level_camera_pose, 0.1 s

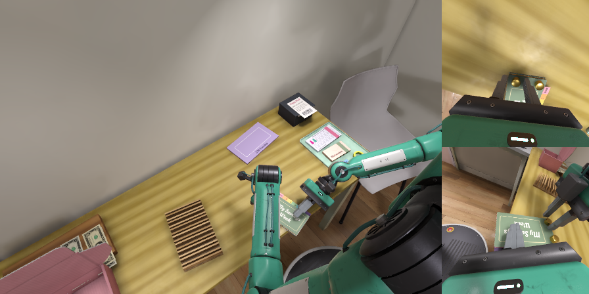R 215 946 407, -71 50 -50, -71 -43 56, 0. L 100 953 445, 1 100 1, 65 -1 76, 36. Base. Camera 983, -5 80 60, 100 6 0
R554736352429550450429457556000 L525738361501600501565499576036 B500500500

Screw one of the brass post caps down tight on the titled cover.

L525738361500600501524499597036
